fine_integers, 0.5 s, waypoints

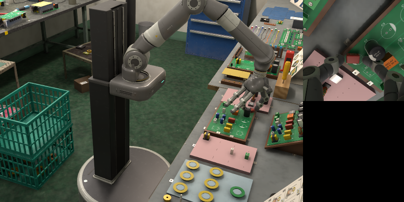R 632 130 47, -2 -2 -100, -74 -67 3, 40, tips 0 -33 176, 30 124 158, 0 30 178, -30 125 157. Base. Camera 777 -1396 881, -36 79 -49, 90 43 3
63222,12986,4739,28421,-12638,-208,3970,0,-3270,17598,3034,12387,15781,0,3030,17828,-3034,12480,15673,0,0,0

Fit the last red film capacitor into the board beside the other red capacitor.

63204,12985,4452,28427,-12647,-190,2933,0,-2804,17589,3034,12498,15702,0,2530,17828,-3034,12509,15646,0,-1,0
